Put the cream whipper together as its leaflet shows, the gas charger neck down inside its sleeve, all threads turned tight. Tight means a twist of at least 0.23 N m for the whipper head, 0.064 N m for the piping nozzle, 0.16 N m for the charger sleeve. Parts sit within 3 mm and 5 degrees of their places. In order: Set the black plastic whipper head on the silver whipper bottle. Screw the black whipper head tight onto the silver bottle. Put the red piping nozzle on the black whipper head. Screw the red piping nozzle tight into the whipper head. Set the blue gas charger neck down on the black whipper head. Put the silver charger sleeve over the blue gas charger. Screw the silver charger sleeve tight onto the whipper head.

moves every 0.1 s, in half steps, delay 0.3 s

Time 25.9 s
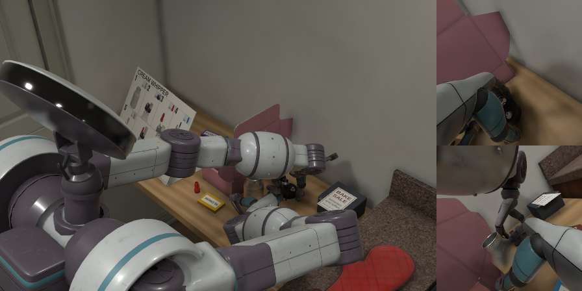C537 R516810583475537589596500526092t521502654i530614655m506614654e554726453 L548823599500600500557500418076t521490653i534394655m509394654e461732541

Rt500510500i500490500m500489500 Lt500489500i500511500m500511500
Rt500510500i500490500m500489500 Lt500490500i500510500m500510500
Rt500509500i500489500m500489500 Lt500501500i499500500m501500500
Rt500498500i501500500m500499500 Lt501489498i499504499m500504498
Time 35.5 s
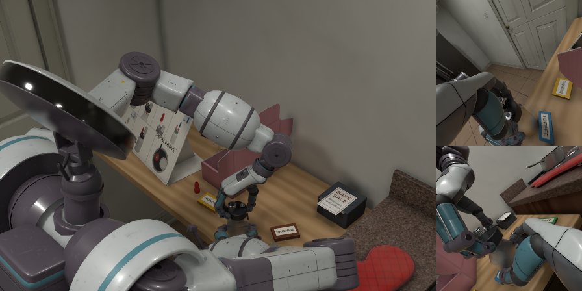C537 R501809541510538592599500489060t521517653i530597655m506597655e552739446 L501790542500600499598500519050t520478653i534408654m509407655e433687569

L503504498502502499500t500485498i499507499m500508498
Lt500501500i500500501m500501500
Li500499500m500499500
L502504499499502498500
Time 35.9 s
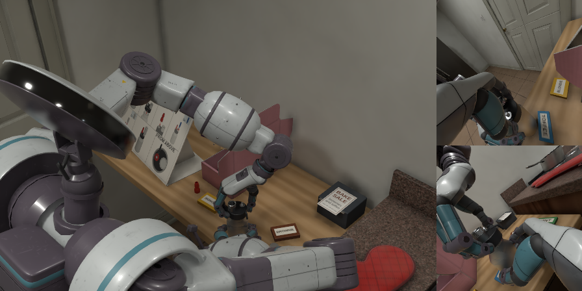C537 R501809541510538592599500489060t521517653i530597655m506597655e552739446 L501790543500600500598500518050t520478653i534408654m509407655e434687569

Lt499500500i500500499
L502498499t500501500i500499500m500499500
L501476497t500505500i499496500m500495500
L501454497500490500500t500507500i499492500m500492500e491474504
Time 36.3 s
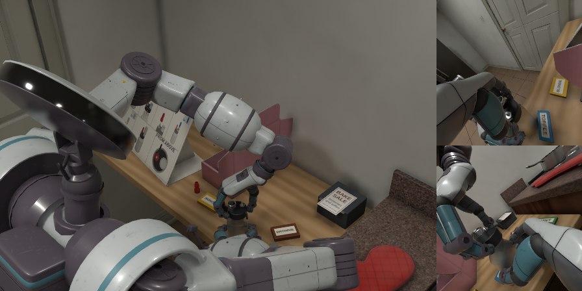C537 R501809542510538592599500490060t521517653i530597655m506597655e552739446 L501791543500600500599500516054t521480653i535405655m509405655e434687568

L502456499502454499500t500507500i499491500m500492500e477482509
L500476500500418500500t501503500i499494500m500496500e460504515
L501494504499398498500i500499500m500499500e443518522
Rt503534493m501487497 L501500504497392499500e429518527
